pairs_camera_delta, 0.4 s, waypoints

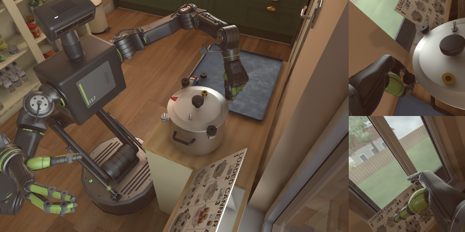R -217 131 538, 97 3 24, 18 60 -78, 96, tips 15 -12 123, 21 106 124, 4 106 125, -13 107 122, -28 104 102. L 218 -86 983, 5 63 77, -28 -73 62, 17, tips 16 -24 124, 15 -69 125, 7 -44 63, -10 -41 57, -22 -41 52. Base. Camera 898, -4 -64 -77

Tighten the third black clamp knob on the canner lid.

R: position x=-1 y=+0 z=+0 index index_x=+0 index_y=+0 index_z=+0 middle middle_x=+0 middle_y=+0 middle_z=+0 ring ring_x=+0 ring_y=+0 ring_z=+0 | L: position x=-1 y=+0 z=+0 rotation rx=+1.8 ry=+30.4 rz=+37.1 grip=-14 thumb thumb_x=+0 thumb_y=-9 thumb_z=-2 index index_x=+1 index_y=+9 index_z=-2 middle middle_x=+0 middle_y=-1 middle_z=+0 ring ring_x=+0 ring_y=+0 ring_z=+0 little little_x=+0 little_y=-1 little_z=+0 | base forward=+0 left=+1 turn_left=+0.0
